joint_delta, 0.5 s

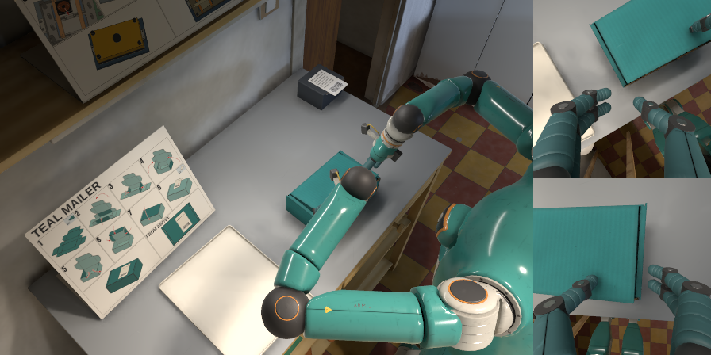R joints 79 52 -52 123 -109 95 -8, 439 -93 945, 26 12 -96, 1 -99 -12, 69, tips 0 -43 145, 12 43 147, -12 44 147. L joints 85 63 -52 131 -97 92 -40, 404 124 993, 25 -13 -96, -58 -81 -4, 30, tips 0 24 146, 12 -23 147, -12 -23 147. Torso joints 456. Base. Camera 107 712 2008, 40 -45 -80, -76 -65 -1

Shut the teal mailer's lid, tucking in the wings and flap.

R654404323433528609610501t500499500i500500500m500500500 L499500500500499499500500t500500500i500500500m500500500 B500500500
